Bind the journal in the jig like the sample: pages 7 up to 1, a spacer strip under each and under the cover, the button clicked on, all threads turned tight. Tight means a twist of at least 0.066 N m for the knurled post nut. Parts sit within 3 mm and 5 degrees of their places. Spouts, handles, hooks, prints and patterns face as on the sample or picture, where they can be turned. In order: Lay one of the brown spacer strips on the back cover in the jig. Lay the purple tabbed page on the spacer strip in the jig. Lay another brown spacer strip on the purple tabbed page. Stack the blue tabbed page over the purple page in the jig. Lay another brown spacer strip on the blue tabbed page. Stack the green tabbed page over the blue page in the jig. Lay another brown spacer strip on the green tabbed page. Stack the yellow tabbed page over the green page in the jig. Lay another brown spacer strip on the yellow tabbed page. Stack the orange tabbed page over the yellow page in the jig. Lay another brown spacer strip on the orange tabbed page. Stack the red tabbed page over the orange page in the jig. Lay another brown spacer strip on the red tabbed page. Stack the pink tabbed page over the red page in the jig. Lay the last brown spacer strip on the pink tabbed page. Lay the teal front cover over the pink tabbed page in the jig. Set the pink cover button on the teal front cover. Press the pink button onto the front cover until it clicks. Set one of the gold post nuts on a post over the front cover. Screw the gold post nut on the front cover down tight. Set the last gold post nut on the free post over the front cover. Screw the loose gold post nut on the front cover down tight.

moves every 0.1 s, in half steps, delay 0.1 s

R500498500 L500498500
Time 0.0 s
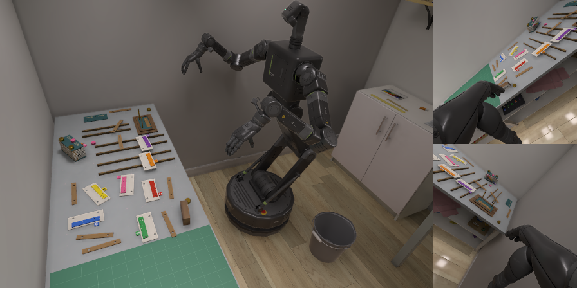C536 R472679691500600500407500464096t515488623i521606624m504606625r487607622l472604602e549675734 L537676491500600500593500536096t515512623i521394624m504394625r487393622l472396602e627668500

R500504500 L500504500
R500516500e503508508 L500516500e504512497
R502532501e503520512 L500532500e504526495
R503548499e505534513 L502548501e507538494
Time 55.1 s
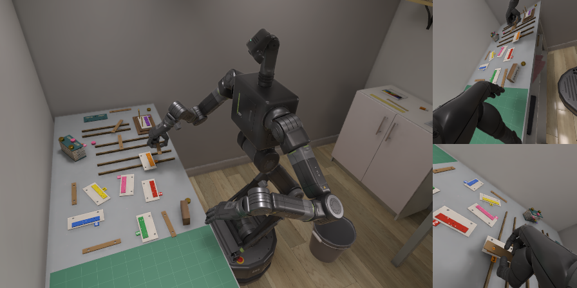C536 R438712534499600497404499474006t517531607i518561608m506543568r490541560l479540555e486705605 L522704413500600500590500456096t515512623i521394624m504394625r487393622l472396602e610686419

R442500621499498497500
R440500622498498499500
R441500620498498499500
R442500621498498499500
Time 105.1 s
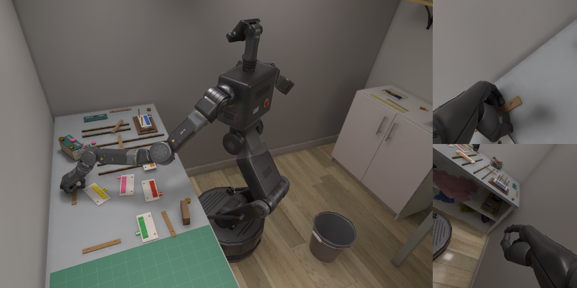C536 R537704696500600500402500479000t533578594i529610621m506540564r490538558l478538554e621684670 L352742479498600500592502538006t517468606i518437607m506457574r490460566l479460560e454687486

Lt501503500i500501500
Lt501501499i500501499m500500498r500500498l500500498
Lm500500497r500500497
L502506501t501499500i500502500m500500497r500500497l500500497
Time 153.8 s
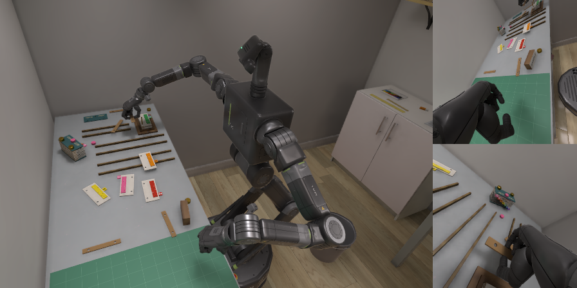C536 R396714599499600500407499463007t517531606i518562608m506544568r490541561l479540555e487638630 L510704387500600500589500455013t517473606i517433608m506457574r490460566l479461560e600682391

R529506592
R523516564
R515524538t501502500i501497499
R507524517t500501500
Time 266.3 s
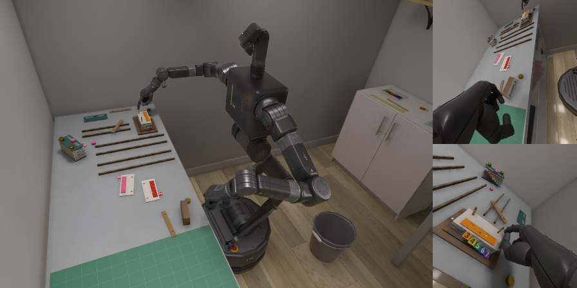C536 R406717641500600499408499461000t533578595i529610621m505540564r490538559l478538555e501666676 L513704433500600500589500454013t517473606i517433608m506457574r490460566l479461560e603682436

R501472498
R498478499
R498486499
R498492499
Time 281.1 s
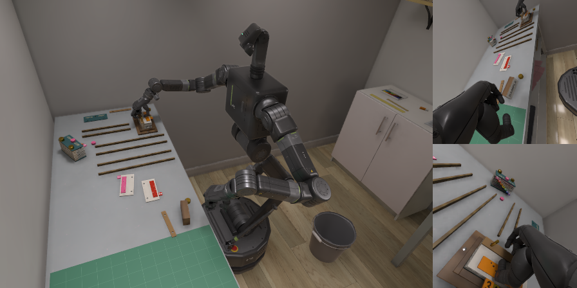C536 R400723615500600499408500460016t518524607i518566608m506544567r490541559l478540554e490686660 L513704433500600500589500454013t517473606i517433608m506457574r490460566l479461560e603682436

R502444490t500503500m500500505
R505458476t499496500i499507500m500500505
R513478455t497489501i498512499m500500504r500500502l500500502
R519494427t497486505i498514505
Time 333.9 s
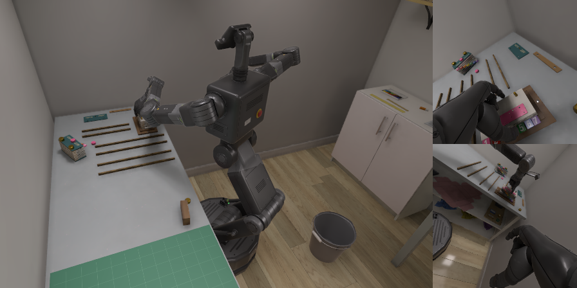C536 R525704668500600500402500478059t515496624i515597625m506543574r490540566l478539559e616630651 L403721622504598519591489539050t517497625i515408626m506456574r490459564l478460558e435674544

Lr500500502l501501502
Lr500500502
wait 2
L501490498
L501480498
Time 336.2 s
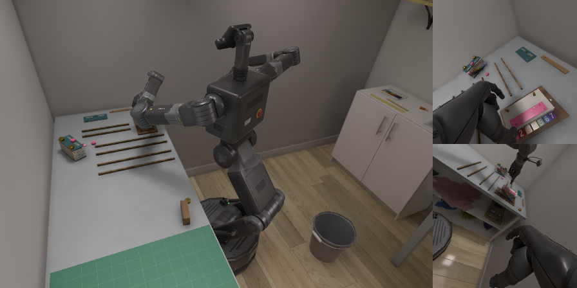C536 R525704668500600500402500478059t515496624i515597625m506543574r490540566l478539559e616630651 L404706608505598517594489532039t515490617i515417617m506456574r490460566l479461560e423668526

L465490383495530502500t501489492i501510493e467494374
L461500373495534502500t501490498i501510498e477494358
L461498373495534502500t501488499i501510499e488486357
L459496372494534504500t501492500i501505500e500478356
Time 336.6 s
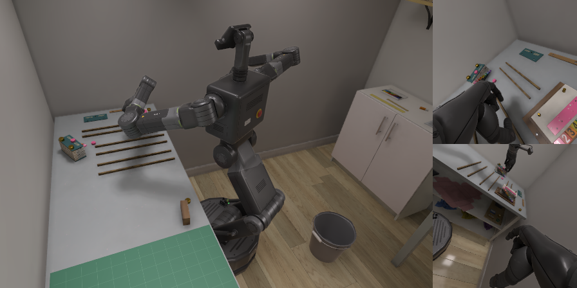C536 R525704668500600500402500478059t515496624i515597625m506543574r490540566l478539559e616630651 L397704584507599512599492512019t517477607i517430608m506456574r490460566l479461560e418666499

L461498373494534504500t500496500i500502500e514482358
L459498372496536505500t499506499i500502499m500500499r500500499l500500499
L459500372496536505500t499505500i500502500m500500501r500501500l500499500
L459498372496534505500t500499500i500502500m500500501r500501500l500500501
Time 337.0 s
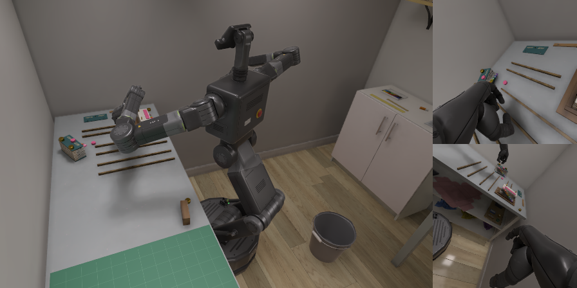C536 R525704668500600500402500478059t515496624i515597625m506543574r490540566l478539559e616630651 L389704558506600507599495487014t517474606i517434607m506456574r490460566l479461559e422661469

L461498373496534505500t501497500m500500501r500500501l500500501
L461498373497534505500t501496500i500501500
L459498372497534505500t500499499i500502499m500500499r500499499l500500499
L459498376497534505500t500497499i501505499m500500497r500500497l500500497
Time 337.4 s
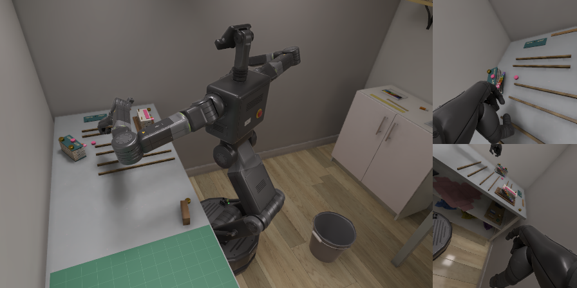C536 R525704668500600500402500478059t515496624i515597625m506543574r490540566l478539559e616630651 L381704532503600503593498464011t517472606i518435608m506456574r490460567l479461560e435650446

L461498382497532505500t500501500i500501500m499500500r500500499l500500499
L465500392497530505500t500498500i500502500m500500499
L471498411499524506500t500500501i499498501m500500502r500500502l500500501
L480498440500518504500r500500501
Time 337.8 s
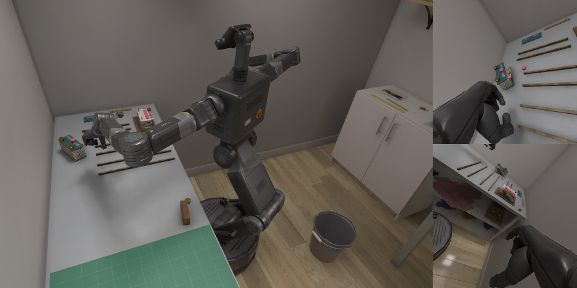C536 R525704668500600500402500478059t515496624i515597625m506543574r490540566l478539559e616630651 L373704509500600501583501445008t517470606i518438607m506457573r490460565l478461559e445640436

L488500465499510502500i500498500
L493500486
hold
hold
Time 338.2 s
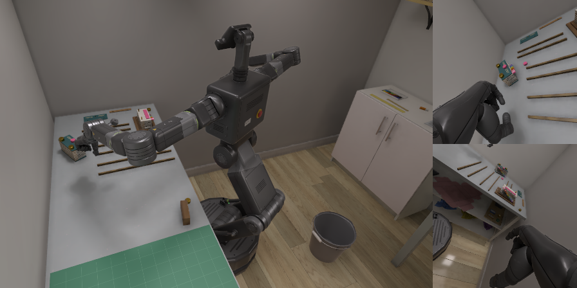C536 R525704668500600500402500478059t515496624i515597625m506543574r490540566l478539559e616630651 L371704502499600501580502440009t517470606i518436608m506457574r490460566l478461559e446638435

L499500502
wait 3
L498500504
L497500505
hold
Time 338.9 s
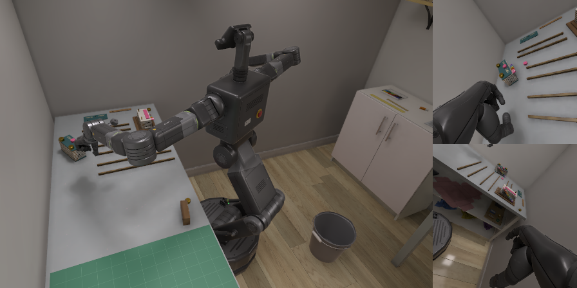C536 R525704668500600500402500478059t515496624i515597625m506543574r490540566l478539559e616630651 L371704502499600501580502440009t517470606i518436608m506457574r490460566l478461559e446638435

L499500502
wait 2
B502499497
B507498488
B514495473
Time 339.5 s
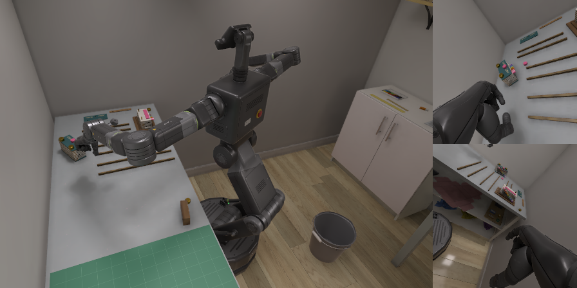C536 R526704668500600500402500479059t515496624i515597625m506543574r490540566l478539559e617630651 L371704503499600501579502439009t517470606i518436608m506457574r490460566l478461559e444638437

B522493458
B530490445
B535488436
B539485428
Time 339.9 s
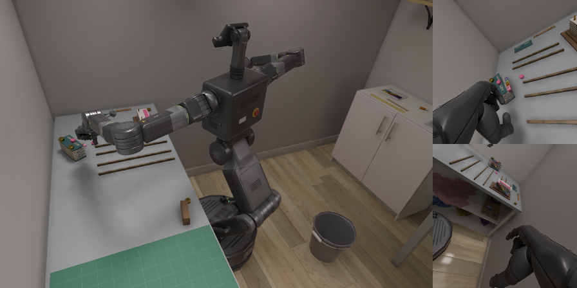C536 R536704676500600500400500492059t515496624i515597625m506543574r490540566l478539559e625630647 L361704533499600501571502429009t517470606i518436608m506457574r490460566l478461559e422639462

B540485425
B539485425
B538485427
B534487435
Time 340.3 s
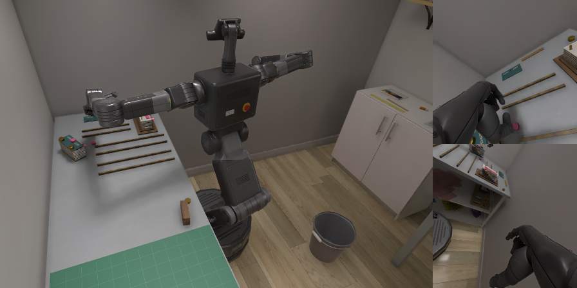C536 R556704688500600500401500513059t515496624i515597625m506543574r490540566l478539559e637630640 L354704586499600501554502416009t517470606i518436608m506457574r490460566l478461559e399638502

B529490445
B522492458
B515495472
B507498487
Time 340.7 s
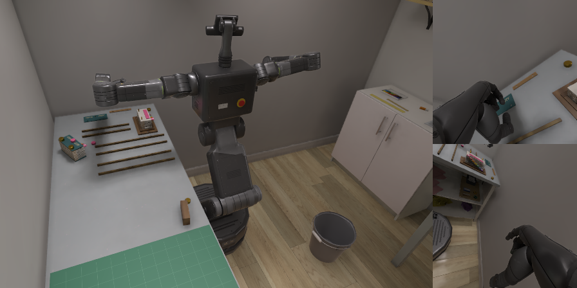C536 R571704694500600500404500528059t515496624i515597625m506543574r490540566l478539559e643630634 L356704623499600501541501409009t517470606i518436608m506457574r490460566l478461559e389638529

hold
hold
hold
L501500503500502500500
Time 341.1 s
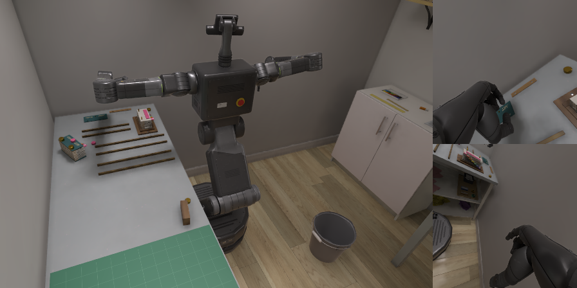C536 R572704693500600500404500529059t515496624i515597625m506543574r490540566l478539559e643630634 L357704625499600502540502408009t517470606i518436608m506457574r490460566l478461559e389638530

hold
hold
hold
hold
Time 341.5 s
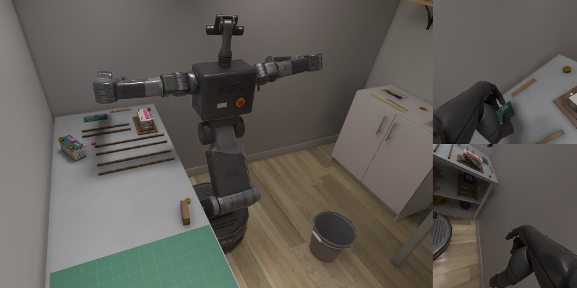C536 R572704693500600500404500529059t515496624i515597625m506543574r490540566l478539559e643630634 L357704625499600501539502408009t517470606i518436608m506457574r490460566l478461559e389638530

L498490510
L491482523
L485484546
L477492567
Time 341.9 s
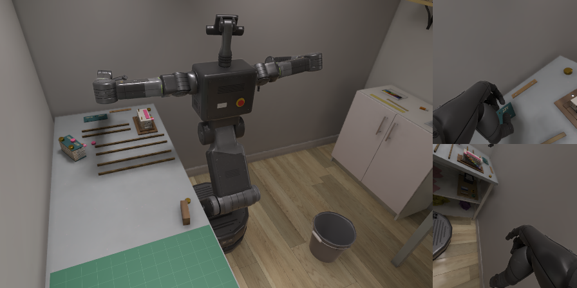C536 R572704693500600500404500529059t515496624i515597625m506543574r490540566l478539559e643630634 L356702628499600502539502408009t517470606i518436608m506457574r490460566l478461559e388641533

L469498587
L465498596
L469500589
L476502573
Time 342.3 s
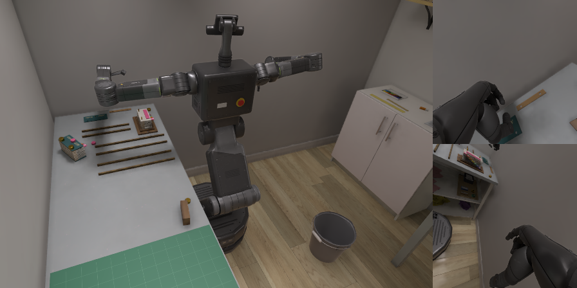C536 R572704693500600500404500529059t515496624i515597625m506543574r490540566l478539559e643630634 L350701645500600501539501408009t517470606i518436608m506457574r490460566l478461559e384652551

L484504548
L492506527
L496508509
L499510502
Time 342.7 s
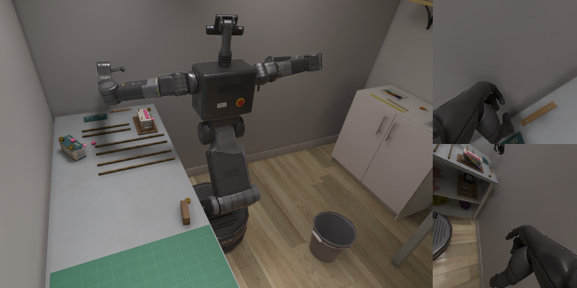C536 R572704693500600500404500529059t515496624i515597625m506543574r490540566l478539559e643630634 L347703654500600501539501408009t517470606i518436608m506457574r490460566l478461559e384656558

L498508499
L500506500
hold
hold
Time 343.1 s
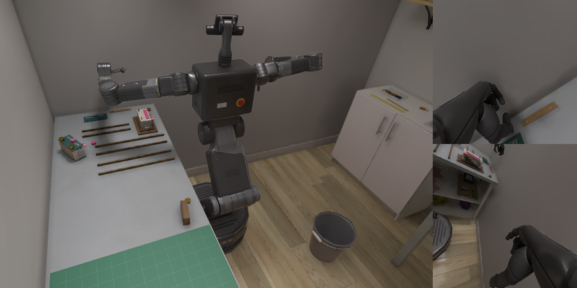C536 R572704693500600500404500529059t515496624i515597625m506543574r490540566l478539559e643630634 L347704654499600501539502408009t517470606i518436608m506457574r490460566l478461559e384656558

hold
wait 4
L498498499
L499498497
hold
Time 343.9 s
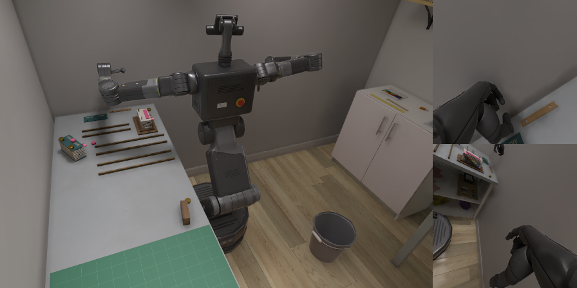C536 R572704693500600500404500529059t515496624i515597625m506543574r490540566l478539559e643630634 L347704654499600501539502408009t517470606i518436608m506457574r490460566l478461559e384656558

hold
hold
L507498503t500503500i499497500
L519498507
L534500512
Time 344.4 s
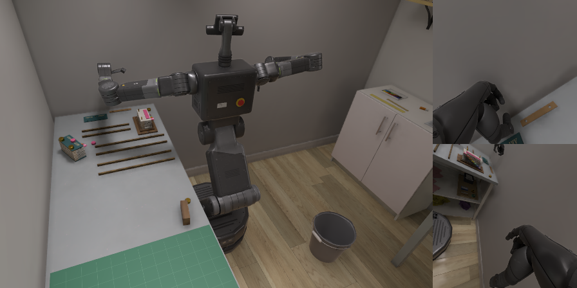C536 R572704693500600500404500529059t515496624i515597625m506543574r490540566l478539559e643630634 L348704654499600501539502408013t517473606i517434608m506457574r490460566l478461559e384656558

L548502516500502500500
L551506518
L546514515
L532526511
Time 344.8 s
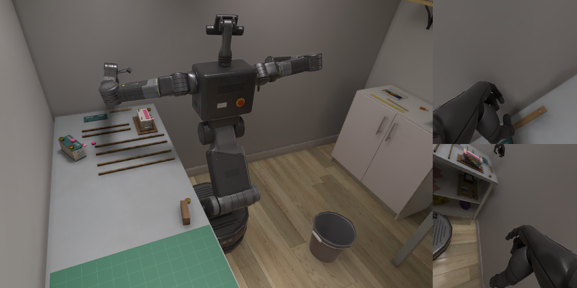C536 R572704693500600500404500529059t515496624i515597625m506543574r490540566l478539559e643630634 L358706657499600502538502408014t517473606i517433608m506457574r490460566l478461559e384657558

L517534506e501504503
L505540503
L499544502
L500548500
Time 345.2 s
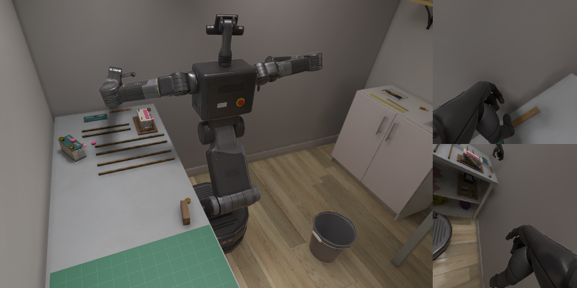C536 R572704693500600500404500529059t515496624i515597625m506543574r490540566l478539559e643630634 L360714658499600501538502408014t517473606i517433608m506457574r490460566l478461559e384659559

L500548500
L500546500
L500548500
L500546500
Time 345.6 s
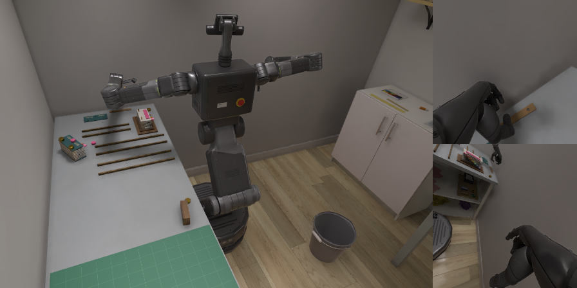C536 R572704693500600500404500529059t515496624i515597625m506543574r490540566l478539559e643630634 L360723658499600501538502408014t517473606i517433608m506457574r490460566l478461559e385662560

L500546500
L500546500
L500546500
L500546500
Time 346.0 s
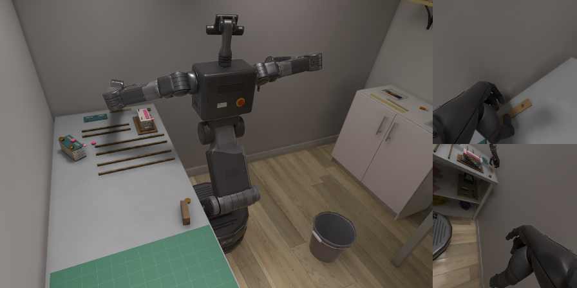C536 R572704693500600500404500529059t515496624i515597625m506543574r490540566l478539559e643630634 L360733658499600501538501408014t517473606i517433608m506457574r490460566l478461559e386666561

L499544502
L498540499
L500532500
L500522500
